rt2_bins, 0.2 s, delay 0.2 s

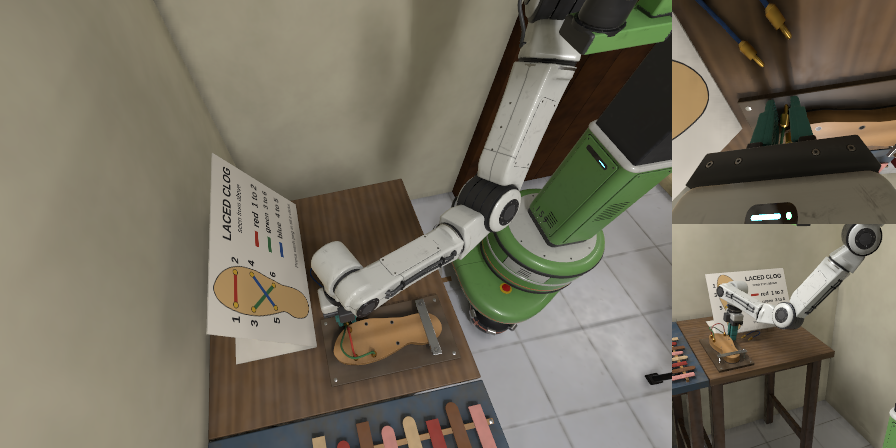R 770 303 29, -1 14 -99, -100 -6 0, 20. Base. Camera 772 520 790, -2 -53 -85, -98 16 -7

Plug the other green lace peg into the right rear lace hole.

0 128 128 129 128 128 128 234 128 128 128
